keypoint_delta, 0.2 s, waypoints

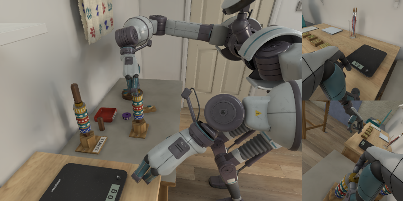R -75 385 735, 9 100 0, -4 0 -100, 14, tips 24 33 134, 26 82 136, 9 54 93. L -12 422 352, -35 87 35, 69 -1 72, 36, tips 23 -19 141, 23 -97 143, 8 -54 93. Camera 605, -1 50 86, 100 2 0

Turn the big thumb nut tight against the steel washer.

R500501502509500498490500492t500500498i501497498m500500499 L500500500497500496504500503t500500500i500499501m500499500
